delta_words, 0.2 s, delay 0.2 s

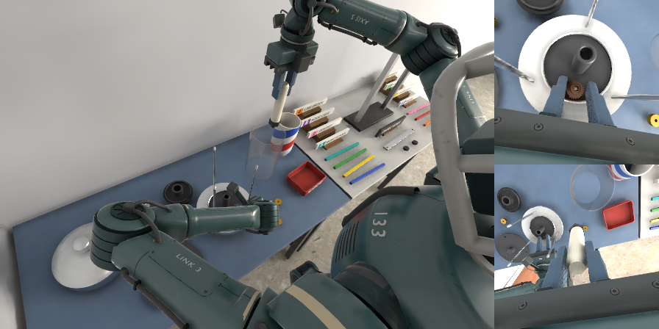R 126 345 526, 0 100 0, 83 0 55, 25. L 31 675 364, -34 81 48, 82 0 57, 28. Base. Camera 766, 9 77 63, 99 -11 0

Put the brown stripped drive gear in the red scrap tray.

R right 0 close 10 L down 5 near 1
